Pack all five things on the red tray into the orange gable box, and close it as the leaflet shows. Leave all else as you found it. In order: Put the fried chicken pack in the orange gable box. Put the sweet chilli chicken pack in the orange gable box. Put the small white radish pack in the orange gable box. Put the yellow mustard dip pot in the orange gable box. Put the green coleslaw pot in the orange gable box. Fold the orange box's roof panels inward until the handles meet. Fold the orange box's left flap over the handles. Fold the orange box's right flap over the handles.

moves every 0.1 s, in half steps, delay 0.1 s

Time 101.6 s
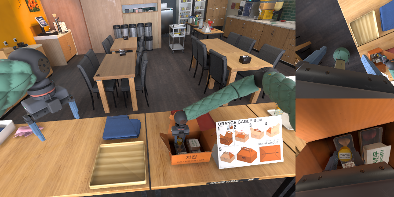C533 R540716429500600500600500506040e652600430 L420589340500600500558500582110e414550214

R501516496
R501508498
hold
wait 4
R502496497
hold
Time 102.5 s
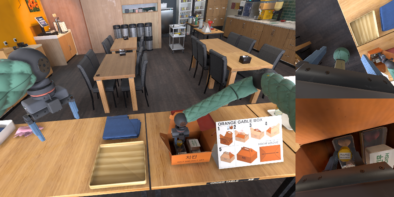C533 R540720429500600500600500506040e650601430 L420588340500600500558500582110e414550214

hold
hold
R500496497502500501528
hold
R500496497500500500500
hold
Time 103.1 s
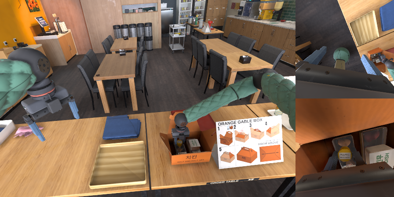C533 R540720429500600500600500506054e651601430 L420588340500600500558500582110e414550214

hold
hold
R502488497
R502474497
R502448501
R498418506
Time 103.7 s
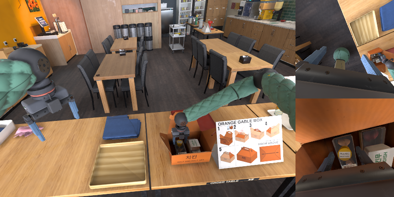C533 R540718429500600500600500506068e652601430 L420589340500600500558500582110e414550214

R494400518
R492396534496504499500
R490402547492508501500e502478501
R490406557486512502500e498474503
R492412564483514503500
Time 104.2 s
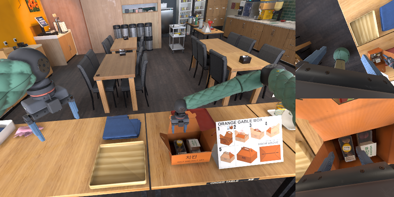C533 R539695436499600497600501503068e658595428 L420588340500600500558500582110e414550214

R490414570483516503500
R494420575483516503500
R495430581485516504500
R503444590485516504500
R511466593483514503500
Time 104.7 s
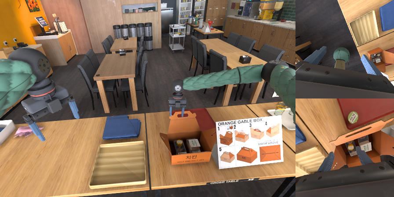C533 R537675455495598483599503490068e658590429 L420589340500600500558500582110e414550214

R525498588483514503500
R535536573485516504500e471512509
R545566553485516504500
R546580529485514504500
R549594511485516504500
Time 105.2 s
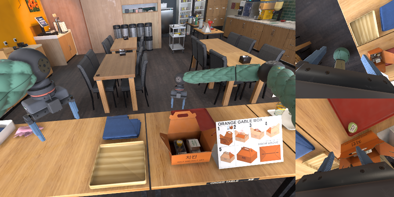C533 R543678476489594469597503476068e655592429 L420589340500600500558500582110e414550214

R547596497486516502500
R546596492486516502500
R542592487485514504500e478534503
R536580485486512502500e475530504
R524556488490510503500
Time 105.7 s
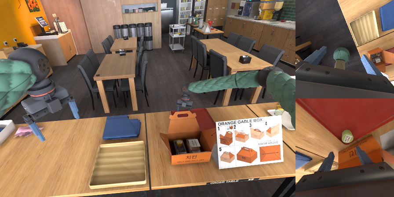C533 R555703477482589458593501463068e656599429 L420588340500600500558500582110e414550214

R513530492
R509510494
R502496497500500500500
hold
hold
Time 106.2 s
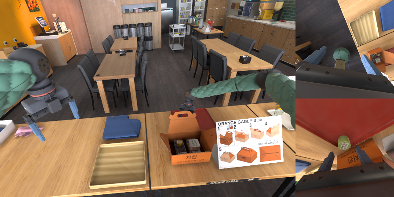C533 R558712475479587455591500459068e656601428 L420589340500600500558500582110e414550214

R500496497
hold
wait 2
R497506490500500500508
R492518484
R486538475
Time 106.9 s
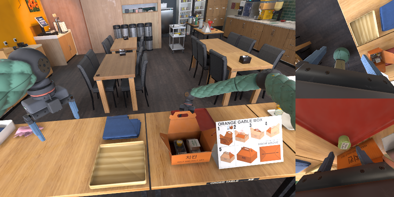C533 R558712475479586454591500459068e655602428 L420588340500600500558500582110e414550214

R484548471
R484552468
R487544470
R491534476e462520507
R493524482e465516507
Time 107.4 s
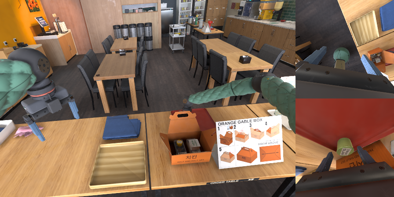C533 R554725469479586454591500459076e651607429 L419589340500600500558500582110e414550214

R497512488e472516504
hold
hold
hold
R501496498500500500477
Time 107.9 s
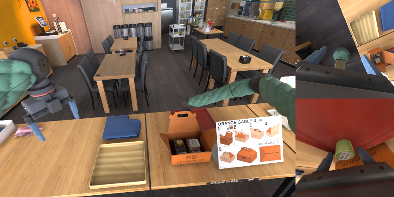C533 R553728467479586454591500459076e650608429 L420588340500600500558500582110e414550214

hold
hold
hold
R500492497
R500480500
R499462504
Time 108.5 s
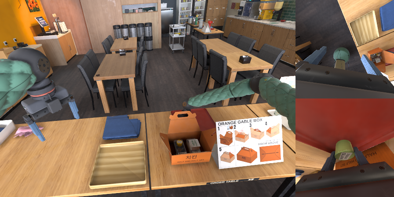C533 R553728467479586454591500459055e650608429 L420589340500600500558500582110e414550214

R500436520
R498414536
R498398546
R499398539e487476508
R496390529
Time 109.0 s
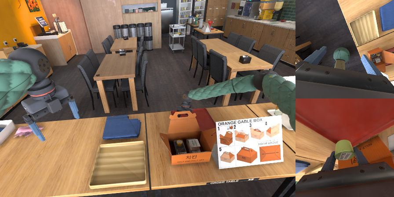C533 R553713473479586454591500459055e653603429 L420588340500600500558500582110e414550214

R495388516500502500500
R497386508
R498386503500502500500
R495386494500502500500
R493390482500504500500e508476499
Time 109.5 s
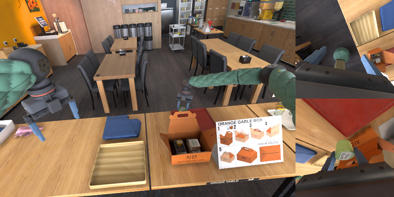C533 R552685479478587455591500458055e659595428 L420588340500600500558500582110e414550214

R489408454500504500500e512480497
R485426429500506500500e519484494
R481452404498506499500
R480474393498506499500
R481490389500506500500
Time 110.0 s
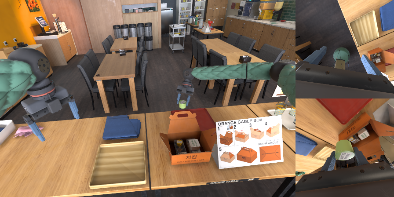C533 R549664466477587456589500453055e668589425 L420589340500600500558500582110e414550214

R481502389499506502500
R484512391499506502500
R484524391497506500500
R485536396500506500500
R485546402500506500500
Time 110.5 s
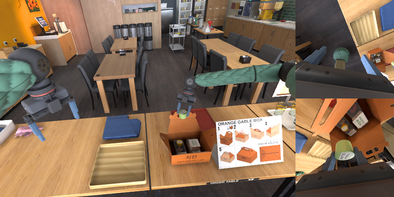C533 R544666438474587457586500449055e675589421 L420588340500600500558500582110e414550214

R487556406500506500500
R490564413500506500500
R491574428500504500500e469516515
R492578444499504502500e463516517
R493564465
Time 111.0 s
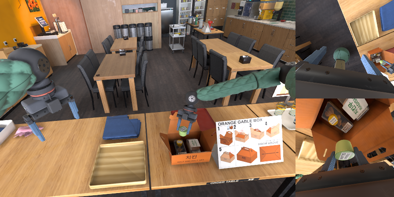C533 R541682416473587459583500444055e674591422 L420588340500600500558500582110e414550214

R497544480
R499520492
hold
R502496497
hold
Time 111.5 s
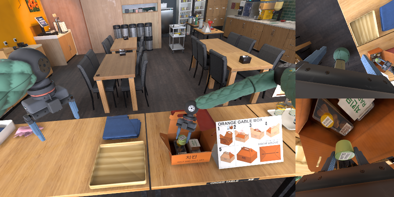C533 R539693411471586458582500443055e671593423 L420589340500600500558500582110e414550214

hold
hold
R500508497
R501524498
R502548497
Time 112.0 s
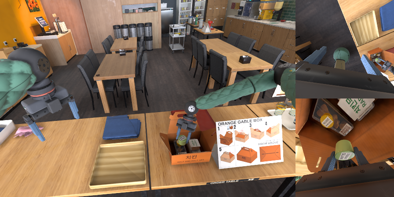C533 R540694411472586458583500444055e671593423 L420588340500600500558500582110e414550214

R501566498
R502574497
R501568498
R502548497
R502532497
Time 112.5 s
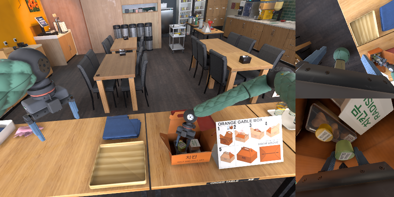C533 R540711412472586458583500444055e665598425 L420589340500600500558500582110e414550214

R500520497e473508510
R500516497
R501508498
hold
R501498498
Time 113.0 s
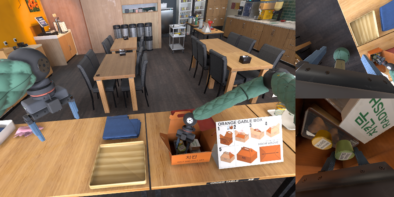C533 R540717411471586458583500444055e662600426 L420588340500600500558500582110e414550214

hold
R500496497501500498527 L504498495500500500460
L518498493501502498460
R500494497 L536502492504506498460
R501482498 L567510490507510498460e498508506
R501464498500502500500 L593520489507512498460
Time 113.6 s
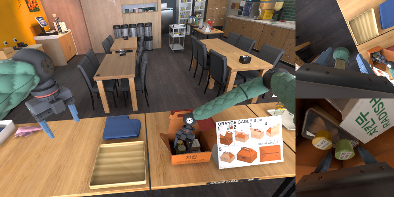C533 R540717411472587459583500444082e662600426 L424589340501600501560498580068e414551213

R502438507502508497500 L606532491508514496460
R506418519503516492500 L605544493508514496461
R504410538507522488500 L600554497509514494500e495534521
R507412555509528484500 L598560503508516493500
R508416566510532483500 L594566505508516493500
